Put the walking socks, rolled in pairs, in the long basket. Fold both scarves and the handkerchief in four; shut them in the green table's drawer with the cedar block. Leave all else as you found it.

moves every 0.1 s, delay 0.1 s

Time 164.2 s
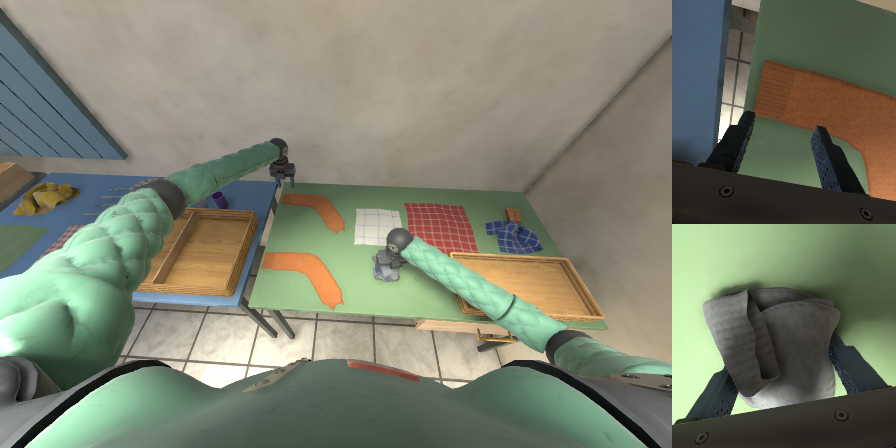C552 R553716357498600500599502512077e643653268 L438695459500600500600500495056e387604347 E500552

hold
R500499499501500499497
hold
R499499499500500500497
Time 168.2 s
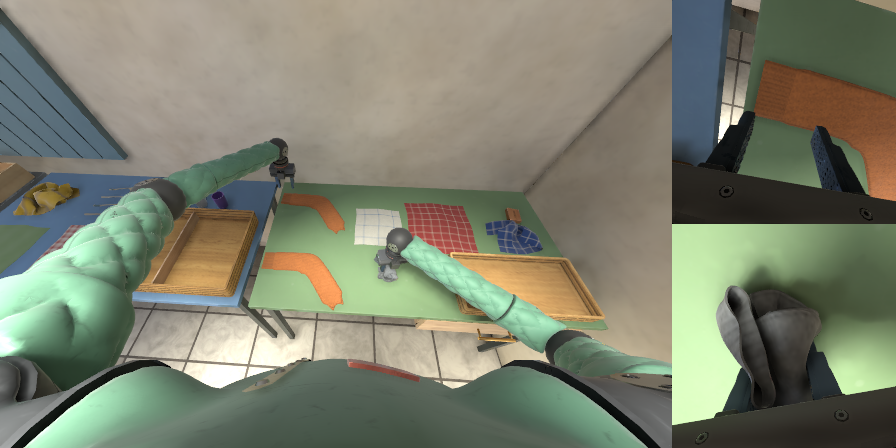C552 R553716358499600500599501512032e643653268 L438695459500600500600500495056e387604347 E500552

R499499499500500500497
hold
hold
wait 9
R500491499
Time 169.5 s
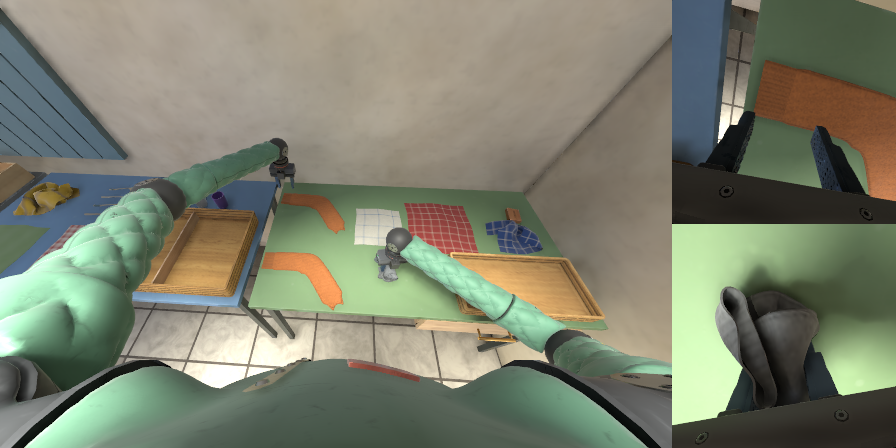C552 R553716358499600500599502512031e643653268 L438695459500600500600500495056e387604347 E500552

R501482498
R503473498501500499497
R504467498
R506465497500501499500
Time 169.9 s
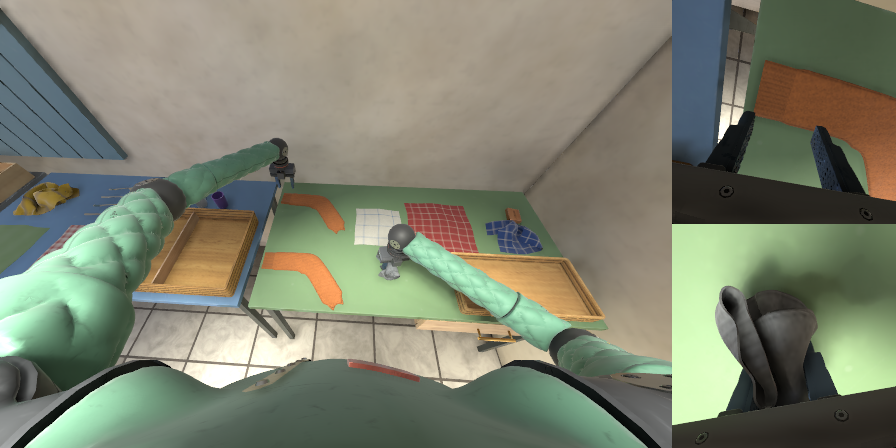C552 R554708357499600500599501512029e645651268 L438695459500600500600500495056e387604347 E500552

R510467496500502499497
R518472495
R526474493500501500500
R534478492500502500500
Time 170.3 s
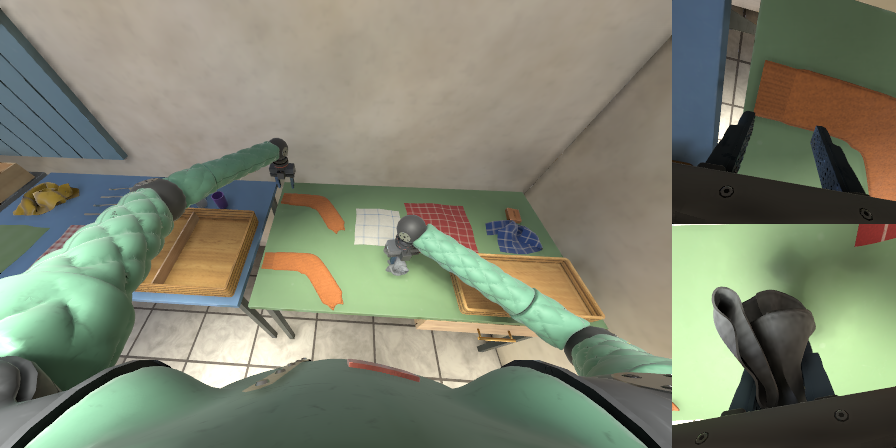C552 R562694355500600501600500510027e653644267 L438695459500600500600500495056e387604347 E500552

R539480491500502500500
R542483490500502500500
R544486490500502500500
R543491491500502499500
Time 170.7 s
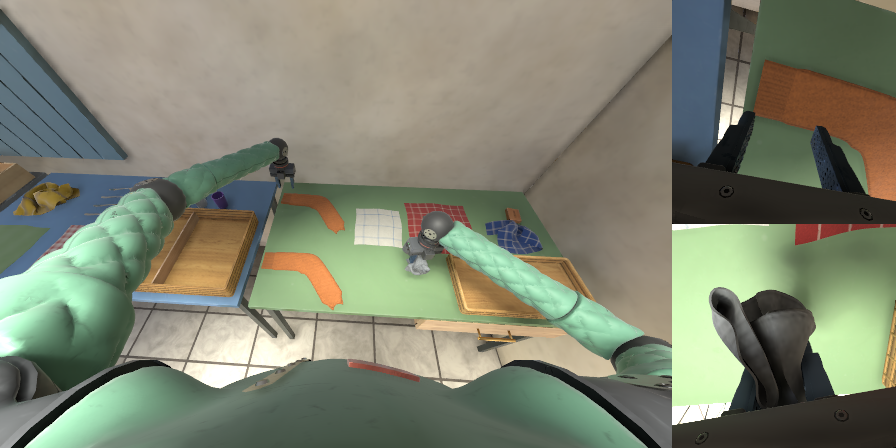C552 R577688352500600501600500507027e663635261 L438695459500600500600500495056e386604347 E500552

R542495492500502498500
R541498493500501497500
R541498493500501496500
R540498493500501496500
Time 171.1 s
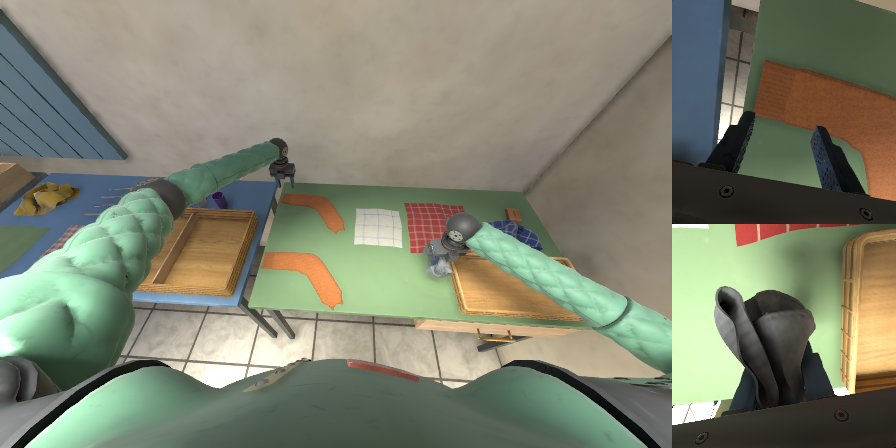C552 R598686349504600501600496505027e676619251 L438695459500600500600500495056e386604347 E500552

R540499493500502495500
R542499493500502495500
R542499493500501496500
R543498492500501496500
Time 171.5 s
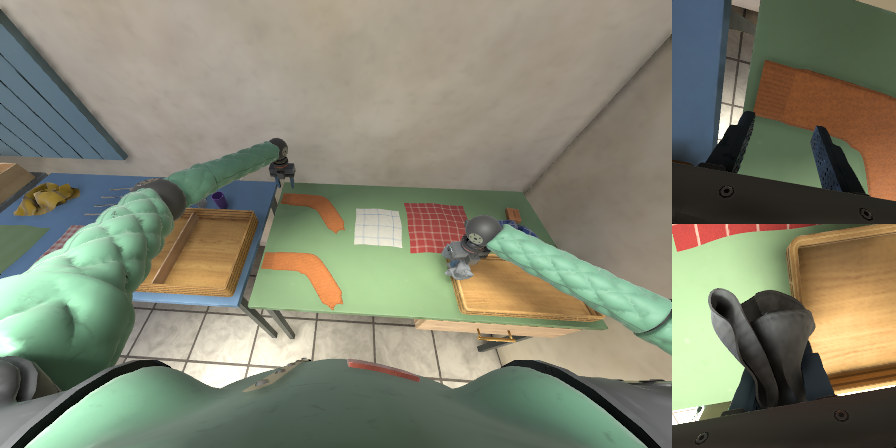C552 R615687347510600501599490503027e683606246 L437695459500600500600500495056e386604347 E500552

R542498492500502495500
R541498494501502495500
R542499494501501495500
R542499493500501496500
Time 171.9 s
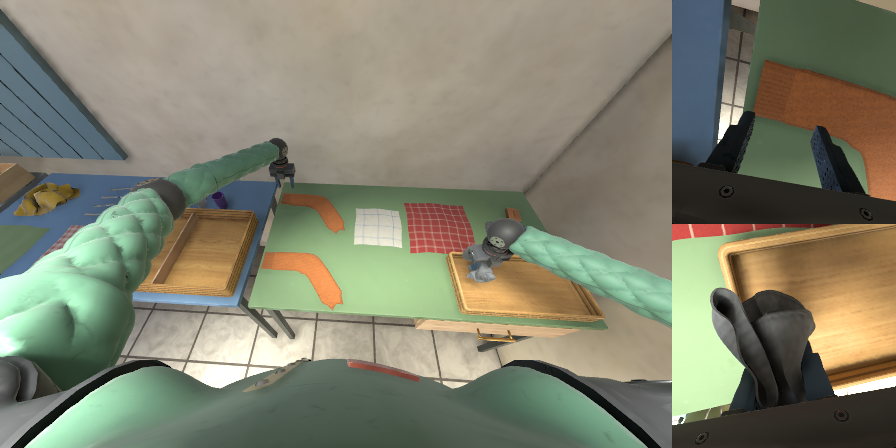C552 R633687344516599501599484501027e689591242 L437695459500600500600500495056e386604347 E500552

R542499494500502496500
R541499494500502495500
R542499494500501495497
R541499494500501496500
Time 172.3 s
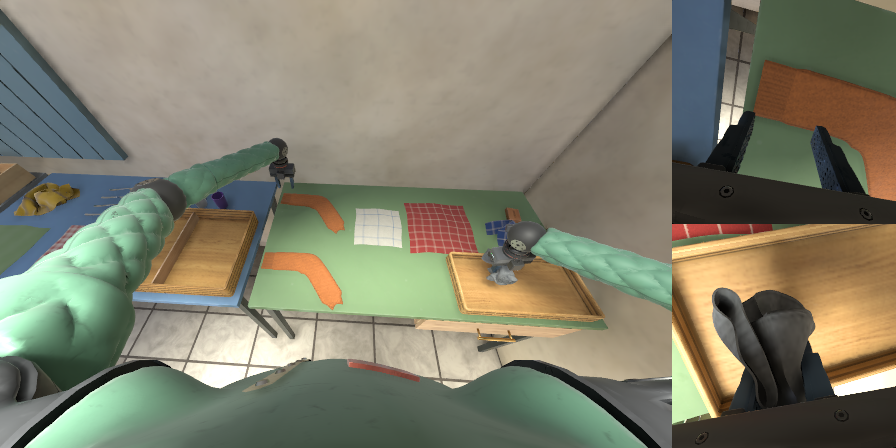C552 R652687342522597500597478498026e692577241 L437695459500600500600500495056e386604347 E500552

R540499495500501495500
R542500494500501492500
R542501495500501488500
R545504495500501486500
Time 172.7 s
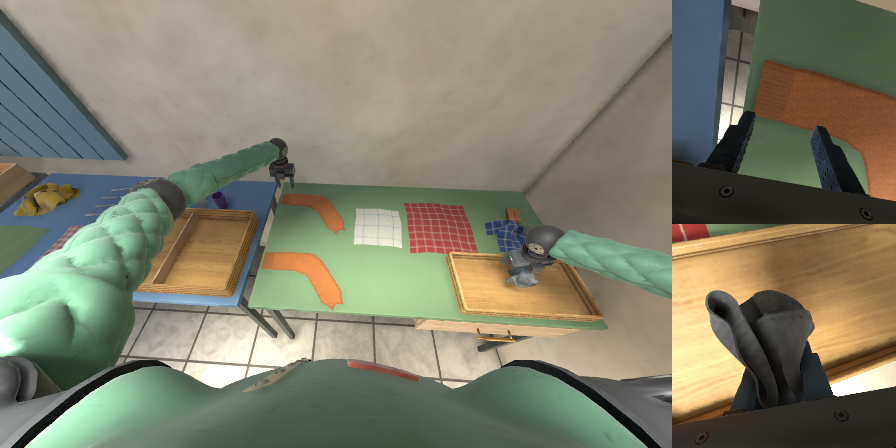C552 R670688341533594500594467497026e694569241 L437695459500600500600500495056e386604347 E500552

R545508495499501485500
R545511495499501485500
R543514495499501485500
R540515495500500485500
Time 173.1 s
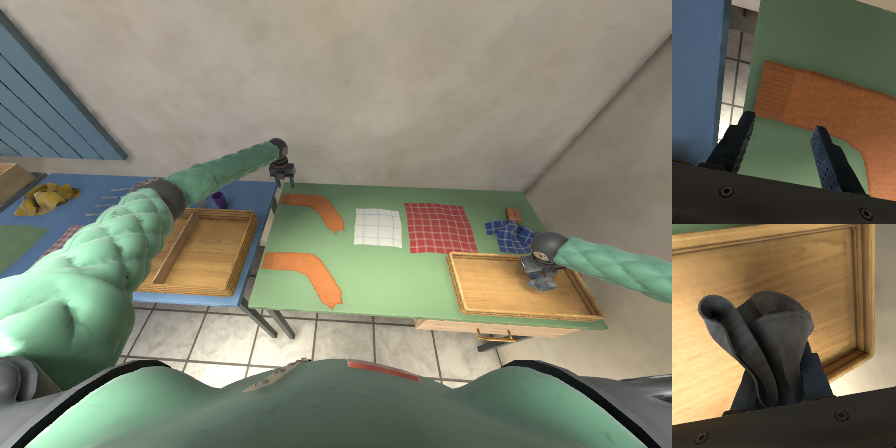C552 R689693339552586498585448496025e693574240 L437695459500600500600500495056e386604347 E500552

R536516495500500485500
R532516497499500485500
R526517498499501485500
R520517498500500486500
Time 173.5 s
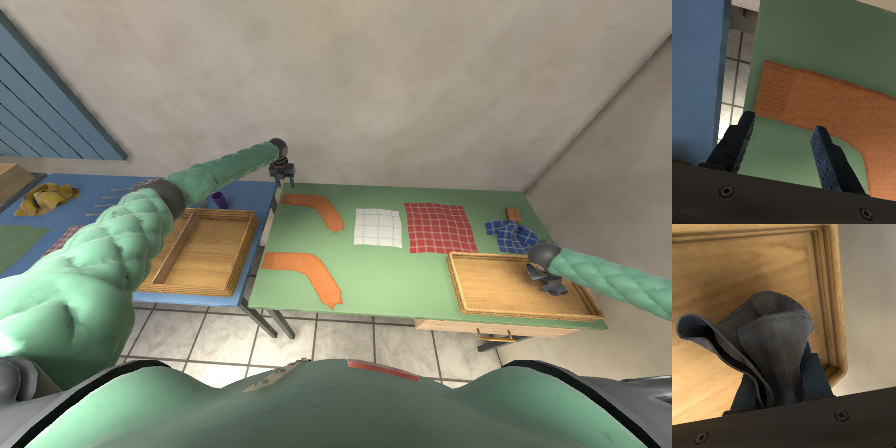C552 R703700338567575497574433497025e691583240 L437695459500600500600500495056e386604347 E500552

R515517498500500488500 L499499499
R510514499500500490500
R506510499500500493497
hold
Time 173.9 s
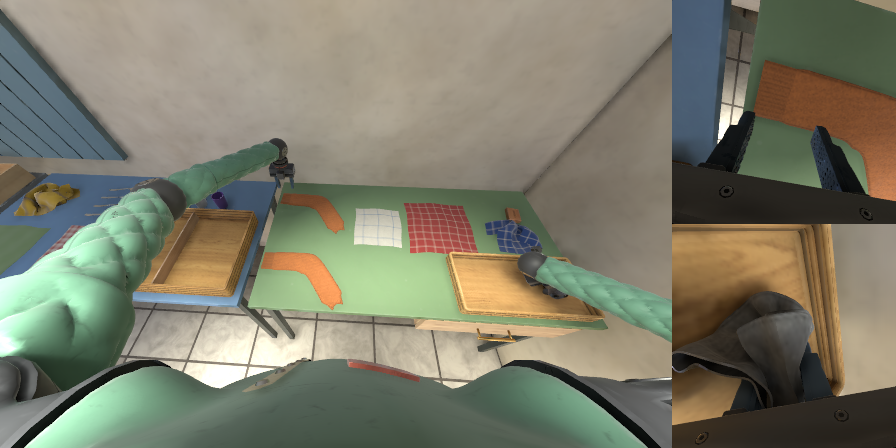C552 R709708338578562496562422497025e687597240 L437695459500600500600500495056e386604347 E500552

R500499499
R499498499500500499500
hold
hold
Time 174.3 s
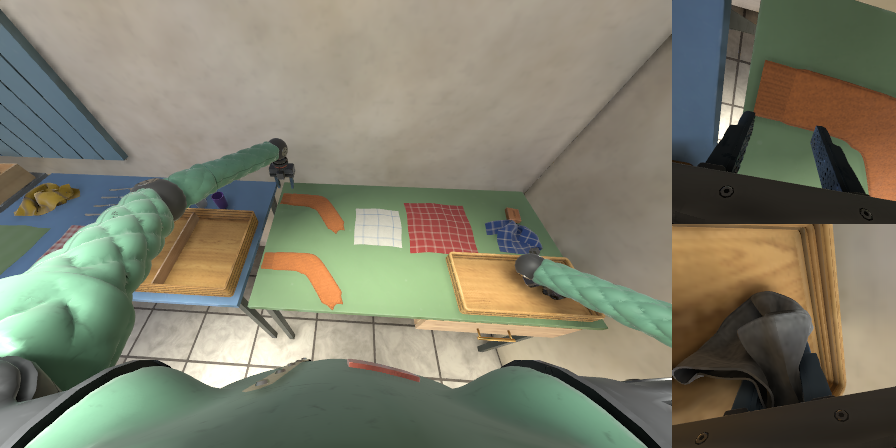C552 R710709338579561496561421497024e686599240 L437695459500600500600500495056e386604347 E500552

hold
hold
hold
R499497498
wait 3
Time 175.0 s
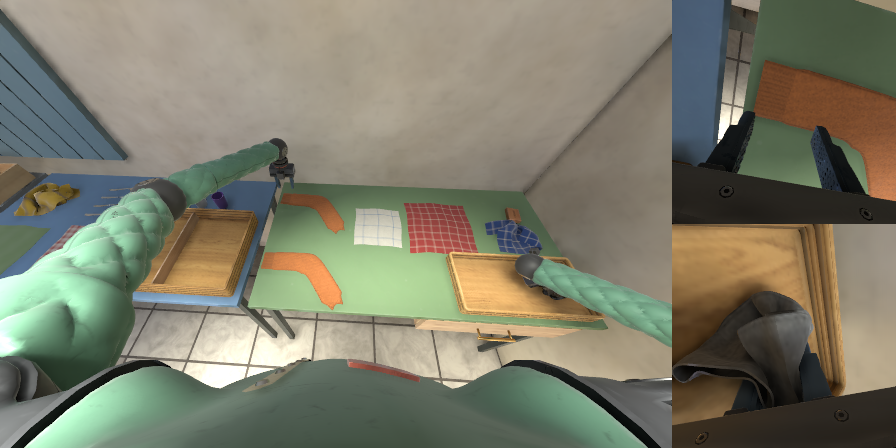C552 R710709338579561496561421497024e686598240 L437695459500600500600500495056e386604347 E500552

hold
R500496499500500500516
R502494499501500501536
R504491499
R505489498500500500540
R504489498500500499526
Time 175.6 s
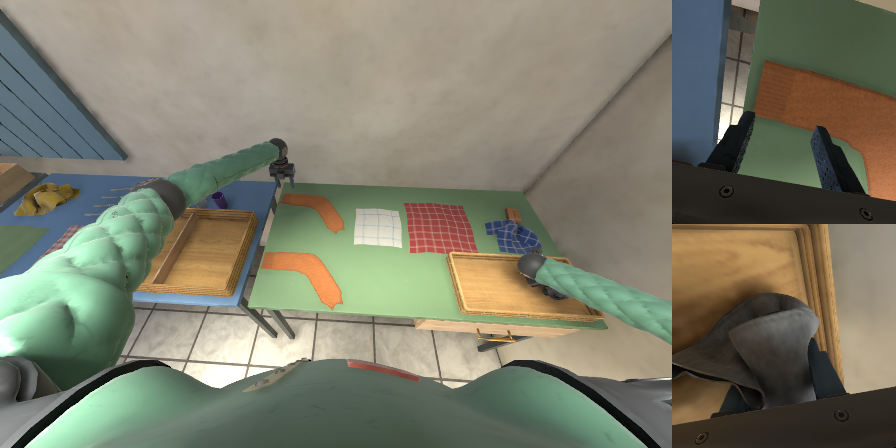C552 R711707338578562497562422497060e688595240 L437695459500600500600500495056e386604347 E500552

R501491499500500499512
R495493499500500500500
R489493500
R483494499500500501500
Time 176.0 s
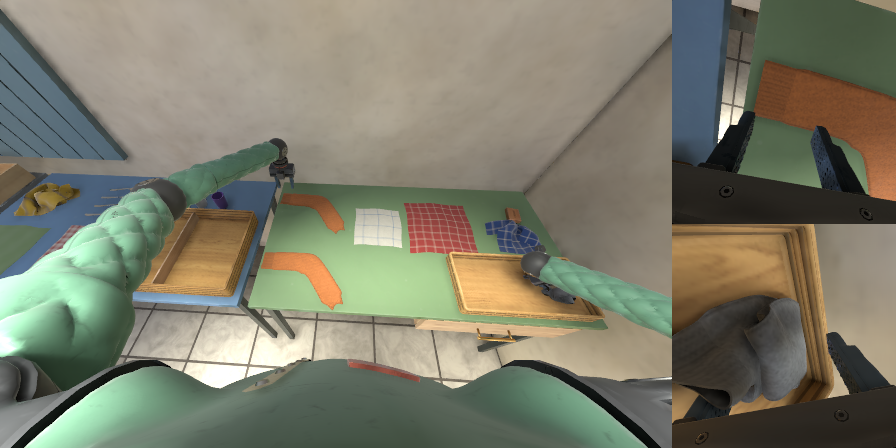C552 R711704338579562497562421497080e688593240 L437695459500600500600500495056e386604347 E500552

R480495499500500502500
R480494500500500504500
R480492500500500506500
R482487500501500509500
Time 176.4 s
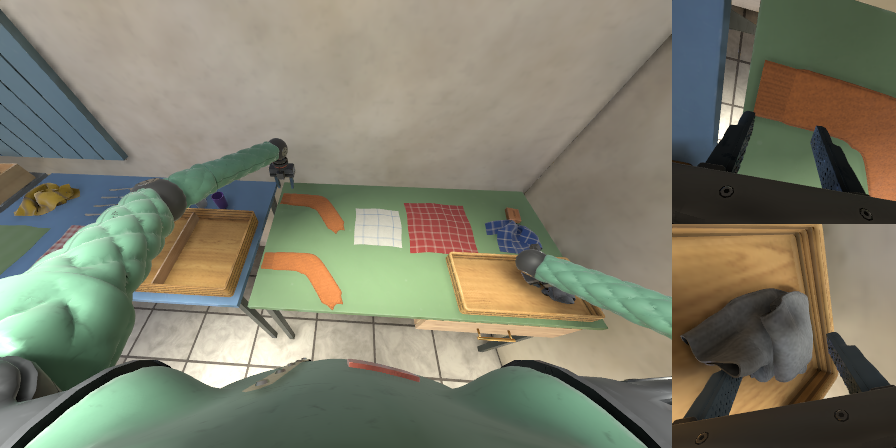C552 R702702338576565497565424497080e689592239 L437695459500600500600500495056e386604347 E500552

R484483500501500511500
R487480500501500514500
R490482499501500515500
R495486499
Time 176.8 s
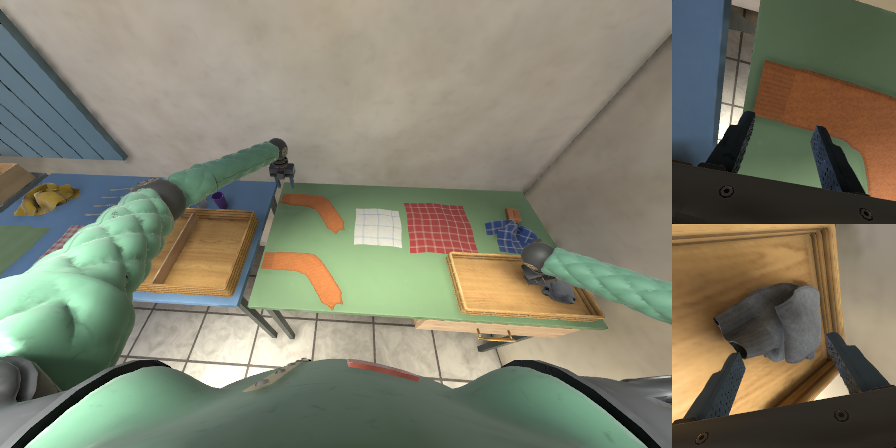C552 R696696339563578498577437496080e692578239 L437695459500600500600500495056e386604347 E500552

R498494498500501503500
hold
hold
R500496499500500502500
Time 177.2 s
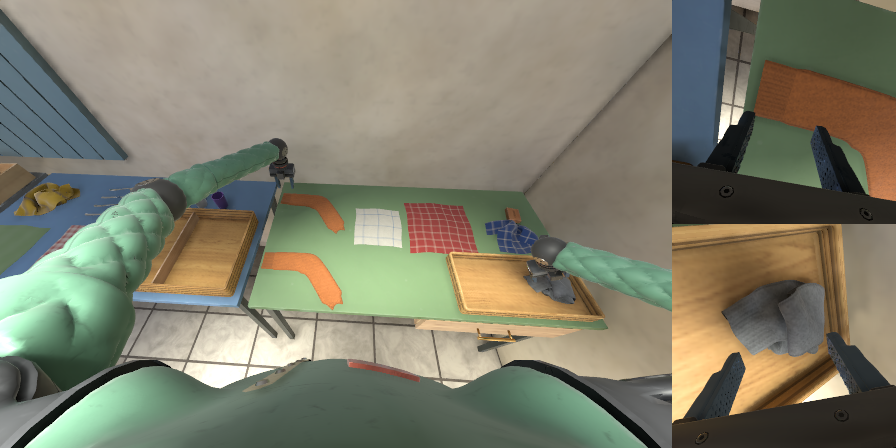C552 R696694339559581497581441496080e693576240 L437695459500600500600500495056e386604347 E500552

R500495499500500505500
R501493499501500508500
R501493499501500510500
R502491498500499511500
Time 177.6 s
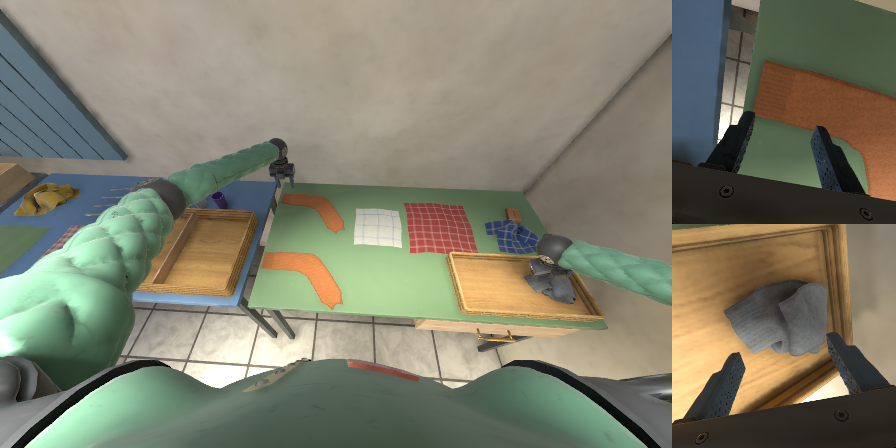C552 R696693339551586498586449495080e694569240 L437695459500600500600500495056e386604347 E500552

R501492498500499512500
R501491499501500513500
R501491499501500514497
R501491498501500514500
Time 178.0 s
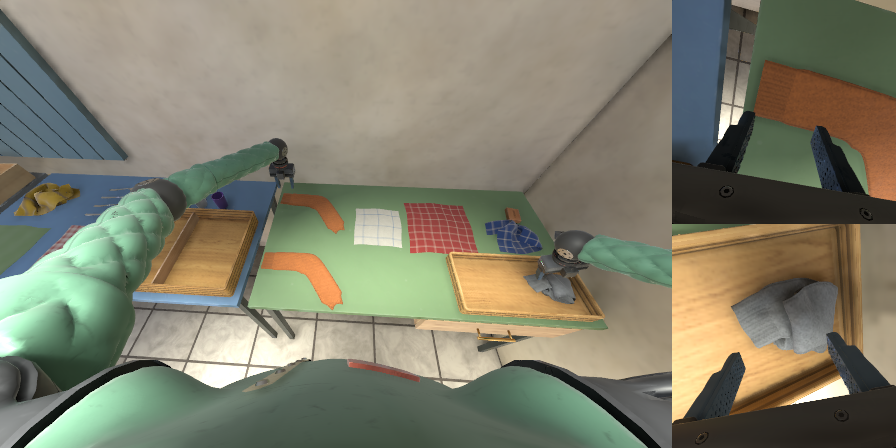C552 R697690339537593498593463496080e695560242 L437695459500600500600500495056e386604347 E500552

R500491498501500513497
R500491499501500513500
R500491499500500513497
R500492499500500512500
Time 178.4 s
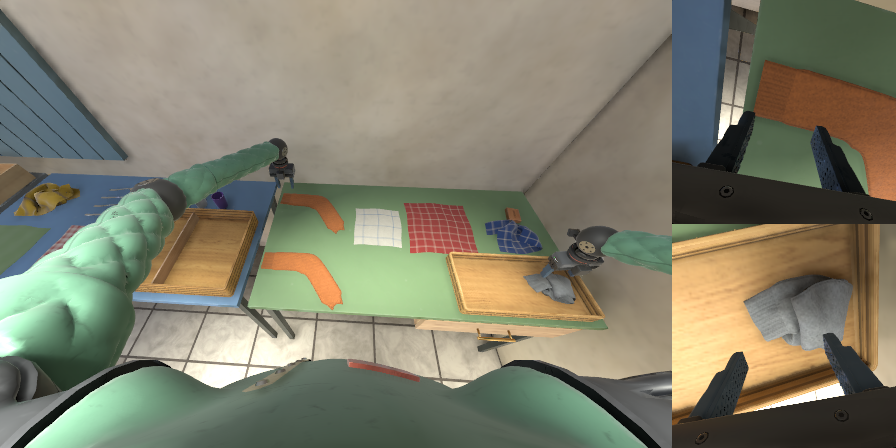C552 R697687339516599499599484495071e695547244 L437695459500600500600500495056e386604347 E500552

R499492499501500511500
R500493498501500508500
R499495498501500506500
hold
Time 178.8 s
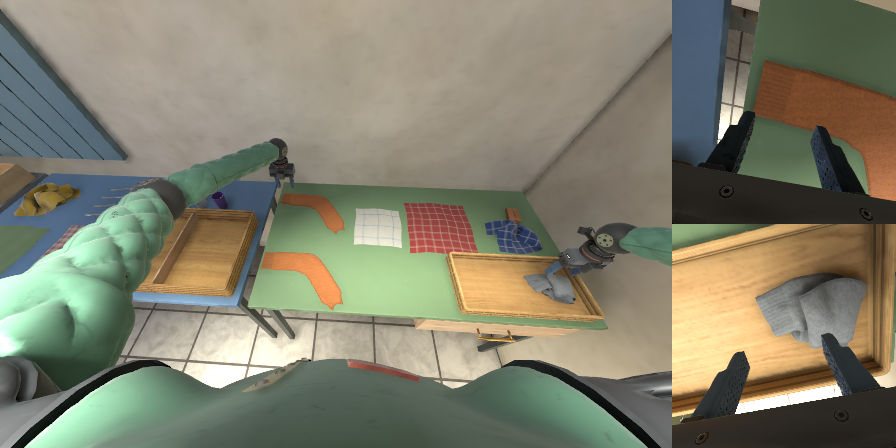C552 R697685339501600500600499495071e694543244 L437695459500600500600500495056e386604347 E500552

hold
hold
hold
R501497498500503500497
R504498498499506500500
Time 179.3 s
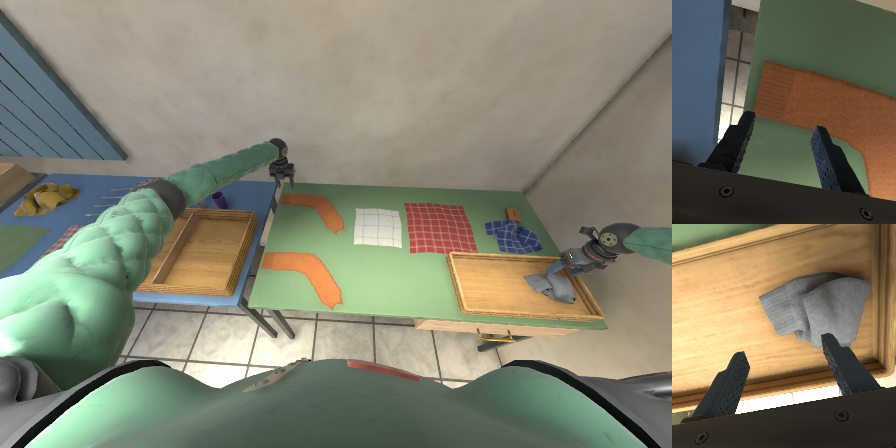C552 R697685339500600501600500495071e694543244 L437695459500600500600500495056e386604347 E500552

R507498497500509500500
R509498497500512500497
R511498497500514500500
R511499497500516500500
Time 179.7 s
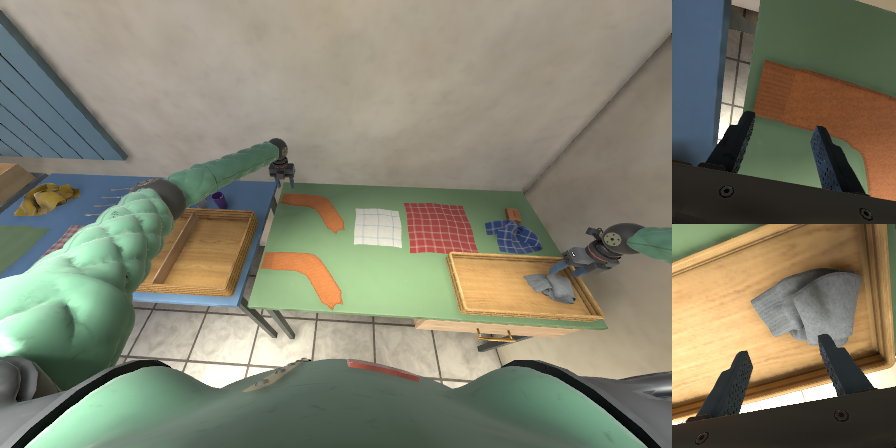C552 R701685338499600500598501480065e694543244 L437695459500600500600500495056e386604347 E500552

R511499497500517500500
R510499498500516500496
R510500498500516499500
R510500497500517499497
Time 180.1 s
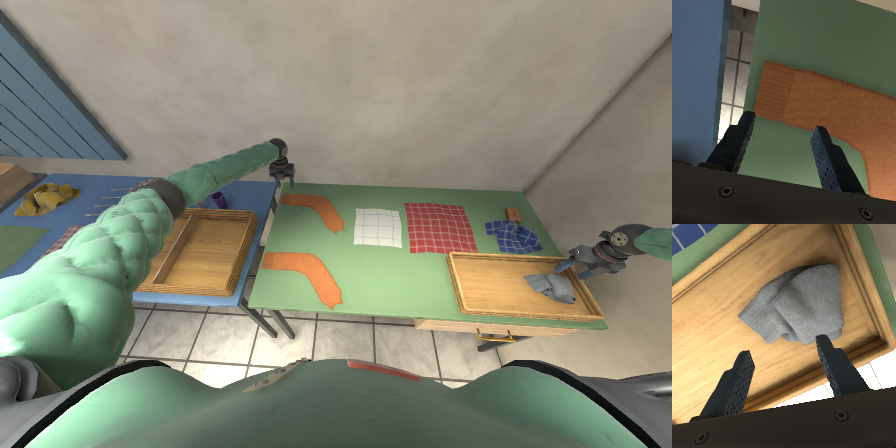C552 R706686338499600500590501457061e694544244 L437695459500600500600500495056e386604347 E500552

R509501497500517500500
R509501498500516500500
R508501498500516500500
R508501497500516500496
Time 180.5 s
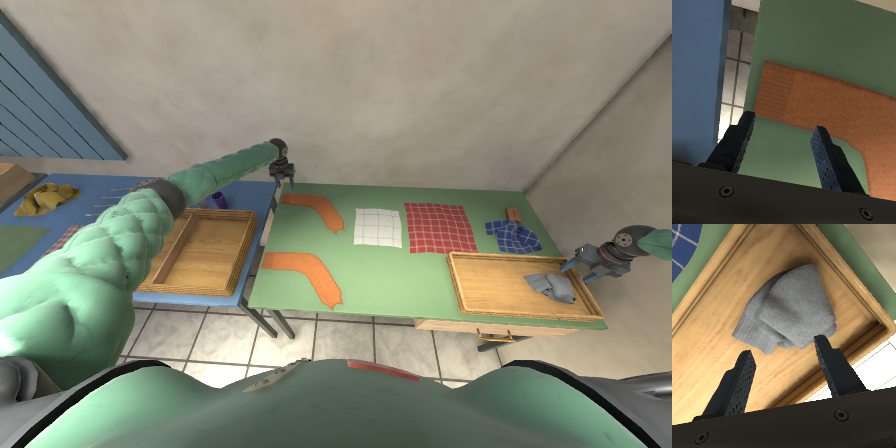C552 R710687338499600500577500436058e694547244 L437695459500600500600500495056e386604347 E500552

R508501497500516500500
R506502498501516500497
R506502498501516499500
R506503497500516499500
